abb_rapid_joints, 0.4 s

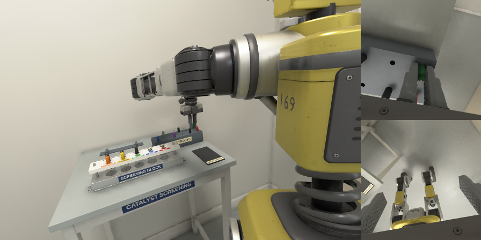R joints 137 33 -105 97 -51 97 -119, 384 -126 369, 0 0 -100, 0 -100 0, 110. L joints 81 50 -89 83 -95 84 65, 505 297 70, 0 0 -100, 53 -85 0, 11. Torso joints 440. Base. Camera -318 195 346, 94 19 -27, 17 -98 -11
T_ROB_R: MoveAbsJ [136.6,32.8,-105.3,96.7,-50.6,97.2,-118.9], vmax, fine, tool0;
T_ROB_R: g_MoveTo 110.0;
T_ROB_L: MoveAbsJ [81.3,49.7,-88.9,82.7,-94.9,83.8,65.1], vmax, fine, tool0;
T_ROB_L: g_MoveTo 10.9;
Set_torso [439.6];
Set_base [0.0,0.0,0.0];

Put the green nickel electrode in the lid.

T_ROB_R: MoveAbsJ [136.6,32.8,-105.3,96.8,-50.6,97.2,-118.8], vmax, fine, tool0;
T_ROB_L: MoveAbsJ [82.3,50.0,-88.5,83.2,-94.4,85.2,65.2], vmax, fine, tool0;
T_ROB_L: g_MoveTo 7.8;
